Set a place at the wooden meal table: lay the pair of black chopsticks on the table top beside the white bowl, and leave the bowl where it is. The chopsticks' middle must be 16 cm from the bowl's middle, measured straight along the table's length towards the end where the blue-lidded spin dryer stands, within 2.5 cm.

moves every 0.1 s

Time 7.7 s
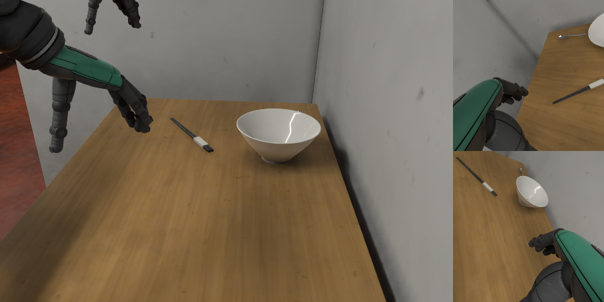C528 R455560381501600500576500565096t515488623i521606624m504606625r487607622l472604602e408571313 L437544487500600500425500434096t515512623i521394624m504394625r487393622l472396602e346526506

hold
Rm500498500
Ri498500500m500481499r500489501l500498501
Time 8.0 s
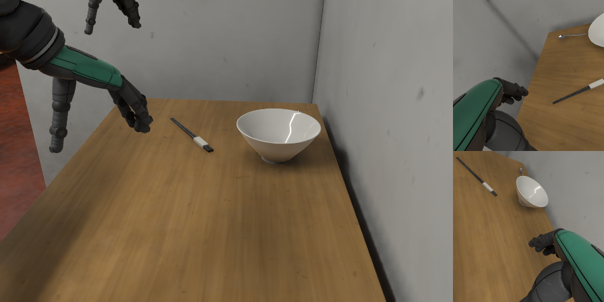C528 R455560381501600500576500565096t515488623i521606624m504604625r487606622l472604602e408571313 L437544487500600500425500434096t515512623i521394624m504394625r487393622l472396602e346526506

Ri496500500m500456485r500458494l502476507
Ri495500500m502445462r502437467l506446496
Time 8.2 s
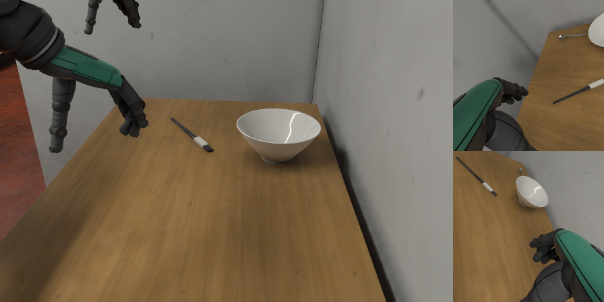C528 R455560381501600500576500565091t515488623i519605624m504583622r487589622l472597606e408571313 L437544487500600500425500434096t515512623i521394624m504394625r487393622l472396602e346526506

Rm502460457r503451448l507440468
Ri498500500m502484470l505463455
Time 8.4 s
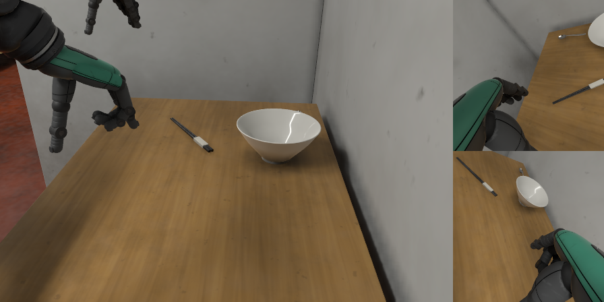C528 R455560381501600500576500565072t515488623i516604624m506545585r490540580l478541585e408571313 L437544487500600500425500434096t515512623i521394624m504394625r487393622l472396602e346526506

Rl501490466
Rm500499494l500500486
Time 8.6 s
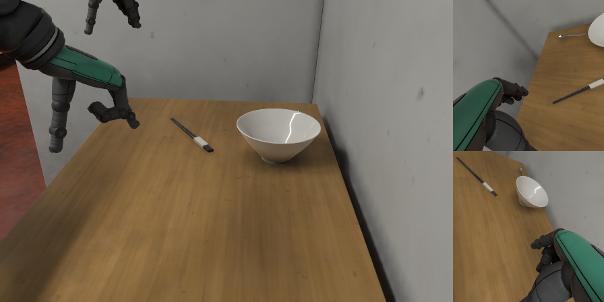C528 R455560381501600500576500565072t515488623i515605624m506544578r490540571l478538564e408571313 L437544487500600500425500434096t515512623i521394624m504394625r487393622l472396602e346526506

Rm500500495r500500495l500501494
Rm500500497
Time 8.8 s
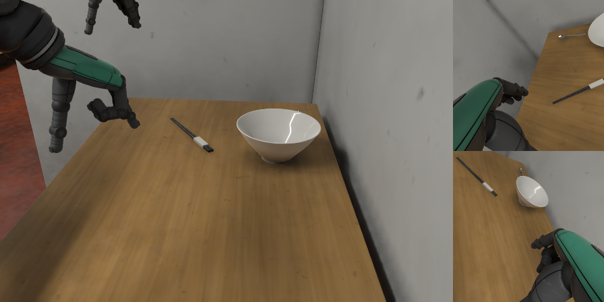C528 R455560381501600500576500565072t515488623i515606624m506544575r490540568l478539561e408571313 L437544487500600500425500434096t515512623i521394624m504394625r487393622l472396602e346526506

R501501502
R503502505501501501500e503502503
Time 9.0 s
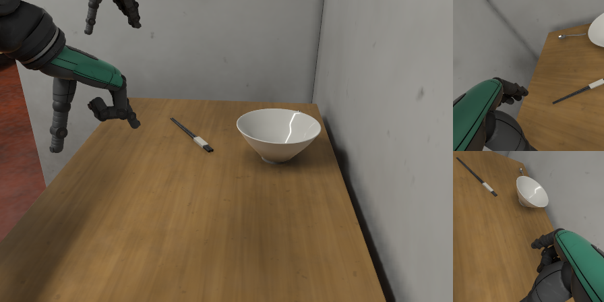C528 R455560382500600500576500565072t515488623i515606624m506544575r490540566l479539560e408571313 L437544487500600500425500434096t515512623i521394624m504394625r487393622l472396602e346526506

R505504508502501502500e505505505
R507505511504501503500e507507508
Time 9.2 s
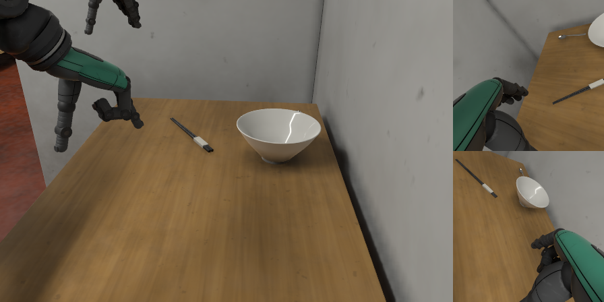C528 R456561384499600502576500565072t515488623i515606624m506544575r490540566l479539560e409572314 L437544487500600500425500434096t515512623i521394624m504394625r487393622l472396602e346526506

R509508515504502503500e509508510
R510509519504502503500e511508513
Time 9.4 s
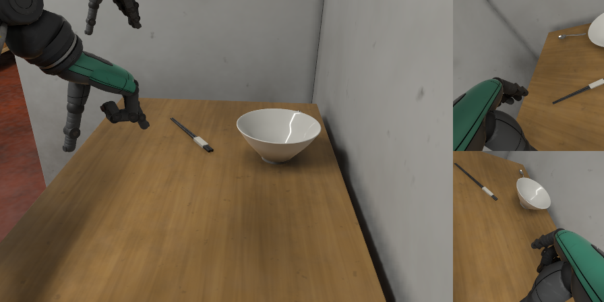C528 R458562386497600504577500564072t515488623i515606624m506544575r490540566l479539560e410573316 L437544487500600500425500434096t515512623i521394624m504394625r487393622l472396602e346526506

R510510523504502503500e513508515
R511511527504502504500e515508517 L499499500
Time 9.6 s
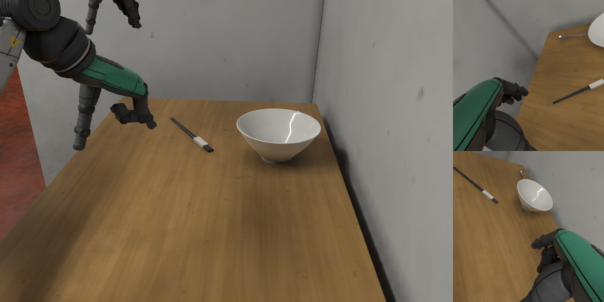C528 R460565392494600507578500563072t515488623i515606624m506544575r490540566l479539560e413575319 L437544487500600500425500434096t515512623i521394624m504394625r487393622l472396602e346526506

R511512530504502504500e516507519
R511511534503502504500e517506521
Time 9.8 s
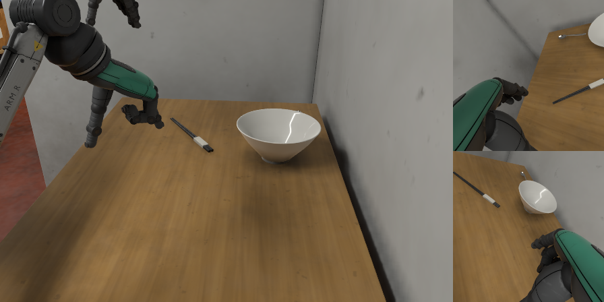C528 R461567397491599509579502562072t515488623i515606624m506544575r490540566l479539560e416576323 L437544487500600500425500434096t515512623i521394624m504394625r487393622l472396602e346526506

R510511537502501503500e518505523
R510511540502501502500e519503524
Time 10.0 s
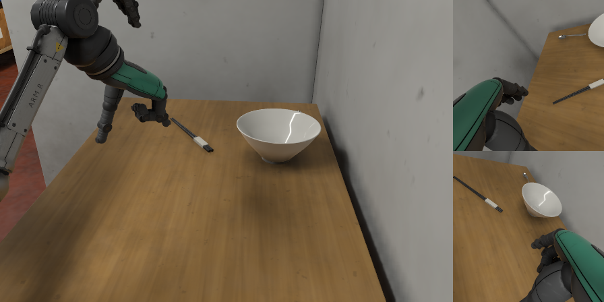C528 R463569404488599510579503561072t515488623i515606624m506544575r490540566l479539560e420576327 L437544487500600500425500434096t515512623i521394624m504394625r487393622l472396602e346526506

R508511541501501501500e519502524
R507510541500501500500e519499524
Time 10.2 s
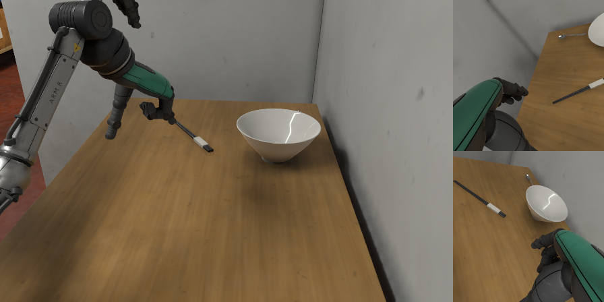C528 R465572414487599510580504561072t515488623i515606624m506544575r490540566l479539560e424577332 L437544487500600500425500434096t515512623i521394624m504394625r487393622l472396602e346526506

R506509541499501499500
R505508539498501498500
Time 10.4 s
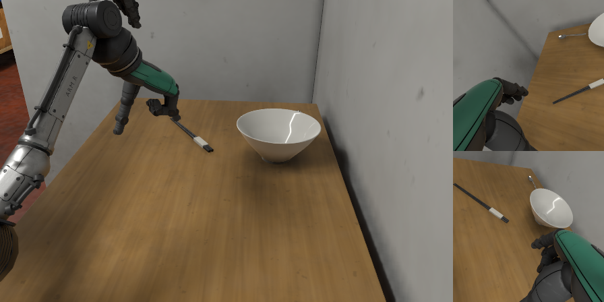C528 R466574420487599510580505560072t515488623i515606624m506544575r490540566l479539560e428576337 L437544487500600500425500434096t515512623i521394624m504394625r487393622l472396602e346526506

R504507536497502497500e516492522
R503506533497502496500e515490519
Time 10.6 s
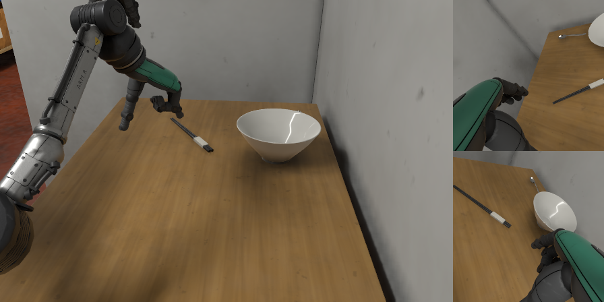C528 R467575429489599507581505559072t515488623i515606624m506544575r490540566l479539560e431574342 L437544487500600500425500434096t515512623i521394624m504394625r487393622l472396602e346526506

R503505530497501495500e513488517
R503505526497501495500e512490515
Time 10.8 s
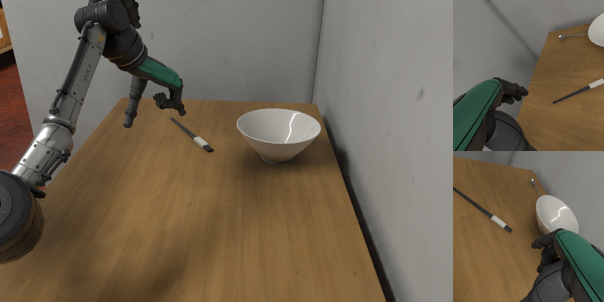C528 R467577435493600505581503558072t515488623i515606624m506544575r490540566l479539560e434572346 L437544487500600500425500434096t515512623i521394624m504394625r487393622l472396602e346526506

R503503522497501495500e510489513
R503504517497501496500e508491511
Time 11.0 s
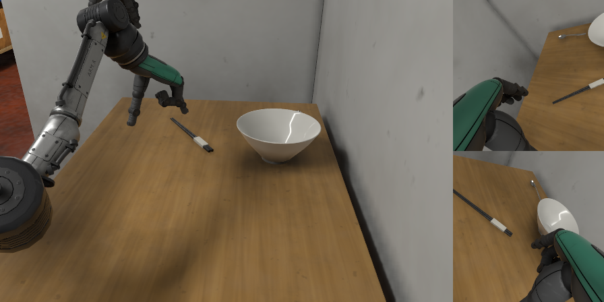C528 R468578438495600503582503558072t515488623i515606624m506544575r490540566l479539560e436570349 L437544487500600500425500434096t515512623i521394624m504394625r487393622l472396602e346527506

R503501514498501496500e506491509
R502501510498501496500e505493506
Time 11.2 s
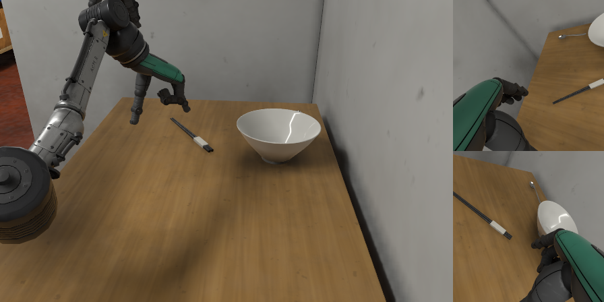C528 R469578441498600501582501557072t515488623i515606624m506544575r490540566l479539560e437568351 L437544487500600500425500434096t515512623i521394624m504394625r487393622l472396602e346526506

R501501507e504495504
hold
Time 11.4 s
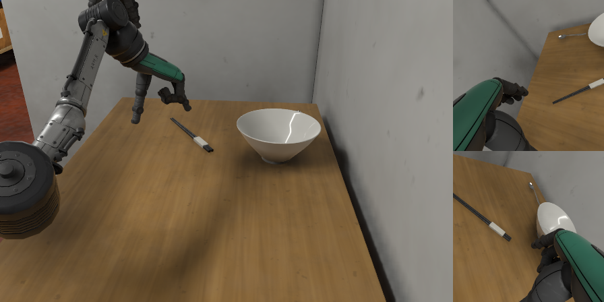C528 R469578442500600500583500557072t515488623i515606624m506544575r490540566l479539560e438567352 L437544487500600500425500434096t515512623i521394624m504394625r487393622l472396602e346526506

hold
hold
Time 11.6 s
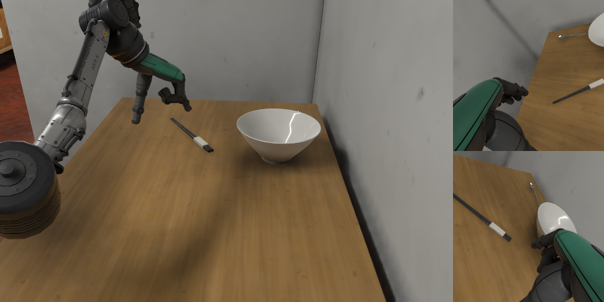C528 R469578443500600500582500557072t515488623i515606624m506544575r490540566l479539560e438567352 L437544487500600500425500434096t515512623i521394624m504394625r487393622l472396602e346527506

R500499500
R500499500
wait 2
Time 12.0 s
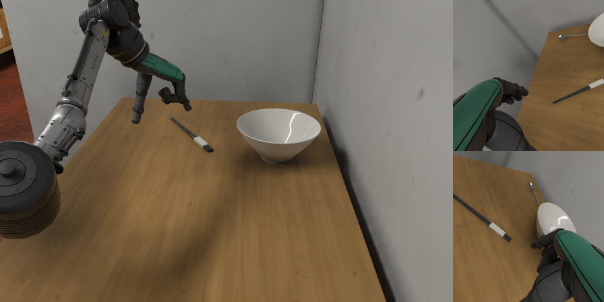C528 R469578443500600500582500557072t515488623i515606624m506544575r490540566l479539560e438567353 L437544487500600500425500434096t515512623i521394624m504394625r487393622l472396602e346526506

R502501507t500504501i500497501
R504503515500501499500t500509502i500491502
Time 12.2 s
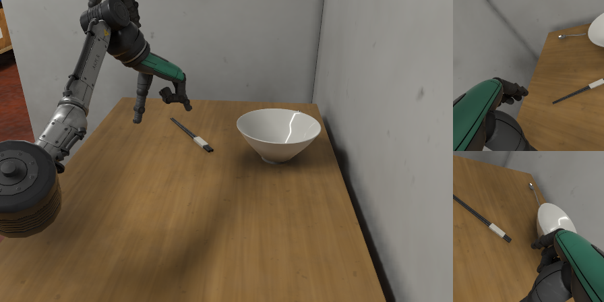C528 R470578444500600500582500557069t515490624i515604624m506544575r490540566l479539560e438567353 L437544486500600500425500434096t515512623i521394624m504394625r487393622l472396602e346526506

R506507526t500511501i500489501
R508510533500502500500t500512500i500488499
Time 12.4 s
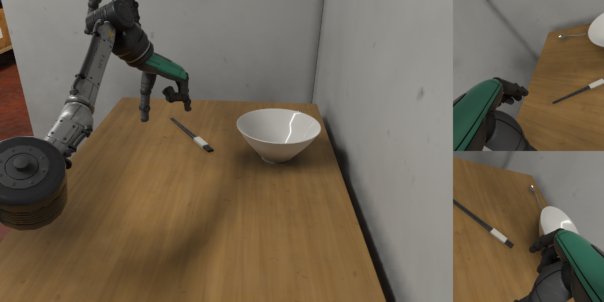C528 R471580450500600500583500556056t515498625i515594626m506544575r490540566l479539560e438568358 L437544487500600500425500434096t515512623i521394624m504394625r487393622l472396602e346526506

R509513537500502500500t500510495i500489492
R509514537500502499500t500510490i500488485
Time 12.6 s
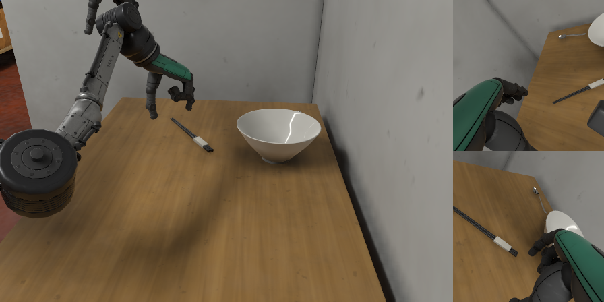C528 R472583457500600500584501554044t515506622i515585620m506544575r490540566l479539560e439569366 L437544487500600500425500434096t515512623i521394624m504394625r487393622l472396602e346526506

R509517537500502499500t501512483i501489484
R509519536t501510486i501490490
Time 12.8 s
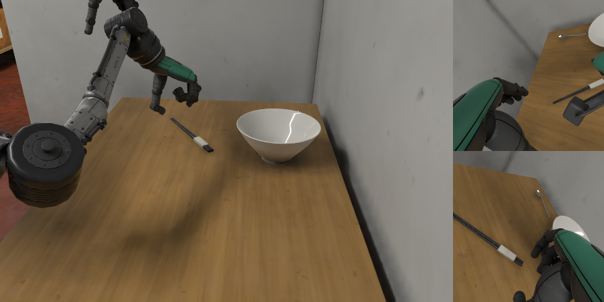C528 R474586465500600500585501553032t517514611i516578609m506544575r490540566l479539560e438570373 L437544487500600500425500434096t515512623i521394624m504394625r487393622l472396602e346526506

R508522535t500511492i501490497
R508524533501501499500t499503498i500498499m500500499
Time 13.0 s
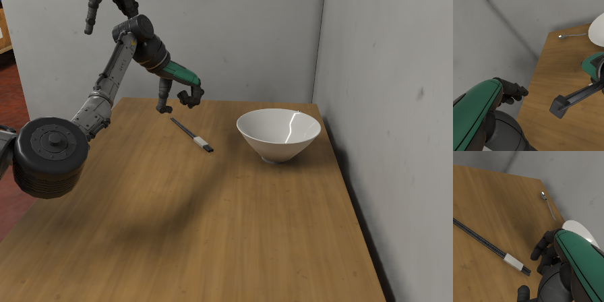C528 R476591472499600500585501553023t516519607i517572608m506544575r490540566l479539560e437571379 L437544487500600500425500434096t515512623i521394624m504394625r487393622l472396602e346526506

R507526529501502499500t500511497i501491497m500500497r500501498l500500498
R506527524t500503500i500498500m500499500r500501500l501500500
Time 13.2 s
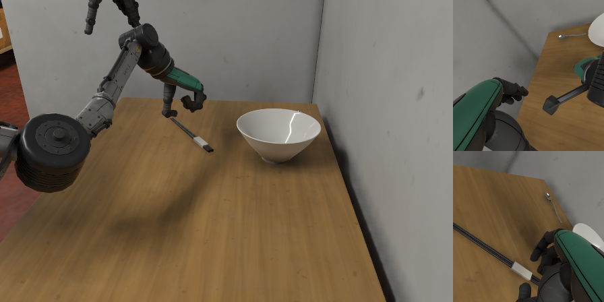C528 R477596477500600500586500552017t516524606i517569606m506544573r490540565l478539559e436571384 L437544487500600500425500434096t515512623i521394624m504394625r487393622l472396602e346526506

R505524518m500500501
R503519511t501499501r500500501l500500501
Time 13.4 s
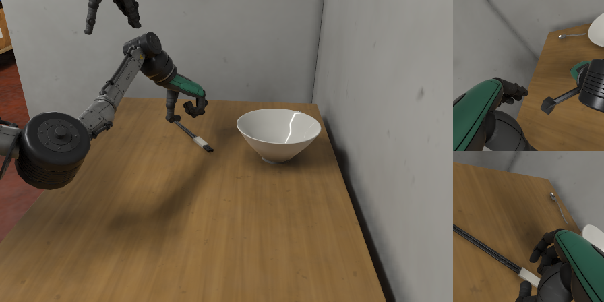C528 R478601481500600500586500552018t516524607i517569607m506543574r490541566l479539560e434572388 L437544487500600500425500434096t515512623i521394624m504394625r487393622l472396602e346526506

R502511505t501505498i501493498m500500499r500500499l500500499
Rt501501500i500500501m501500500r500499500l499500500
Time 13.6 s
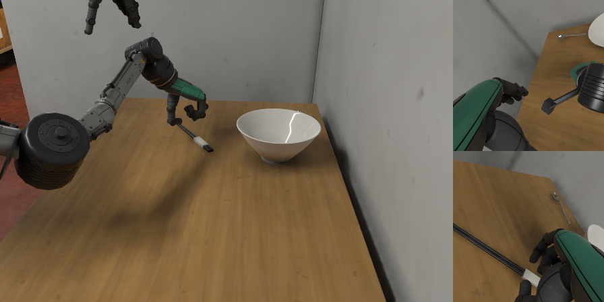C528 R478603482500600500586500552016t517525606i517568607m506544574r490541566l479539560e434573389 L437544487500600500425500434096t515512623i521394624m504394625r487393622l472396602e346526506

Rt500499500i500502500m500500501l501500500
Rm500500501l500500501
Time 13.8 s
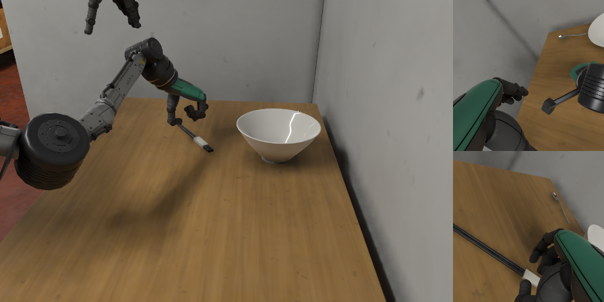C528 R478603482500600500586500552016t517525606i517569607m506543574r490540566l479539560e434573389 L437544487500600500425500434096t515512623i521394624m504394625r487393622l472396602e346526506

Ri500501500
R502502501
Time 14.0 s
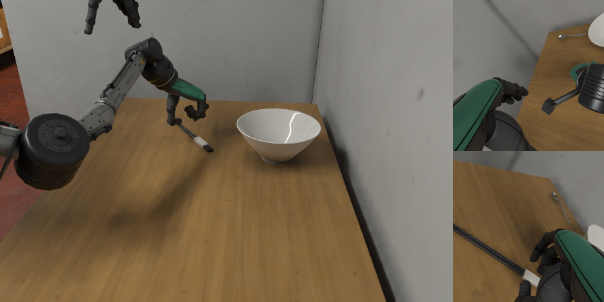C528 R478603482500600500586500552017t517524606i517570607m506543574r490540566l479539560e434573389 L437544487500600500425500434096t515512623i521394624m504394625r487393622l472396602e346526506

R506507503
R508514504500501500500
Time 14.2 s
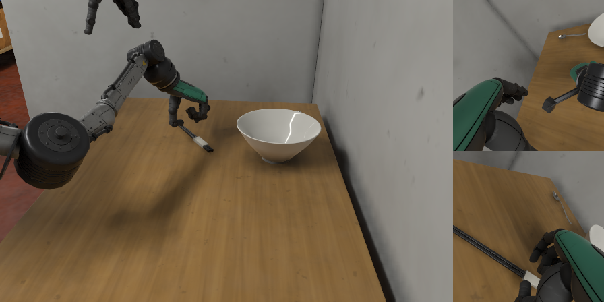C528 R479605483500600500586500551017t517524606i517569608m506543574r490540566l478539560e434573389 L437544487500600500425500434096t515512623i521394624m504394625r487393622l472396602e346526506

R508520504e498500505
R506522503
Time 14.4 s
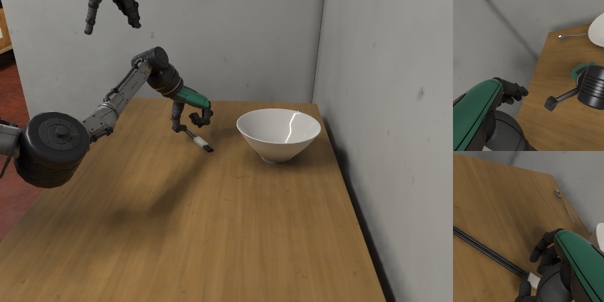C528 R481609483500600500586500551017t517524606i517569608m506543574r490540566l478539560e433573390 L437544487500600500425500434096t515512623i521394624m504394625r487393622l472396602e346526506

R503519501
R501516500
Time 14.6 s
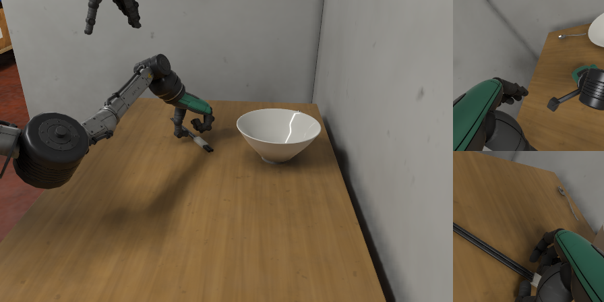C528 R482613484500600500586500551017t517524606i517569608m506543574r490540566l478539560e432574391 L437544487500600500425500434096t515512623i521394624m504394625r487393622l472396602e346526506

R500512500
R500507500
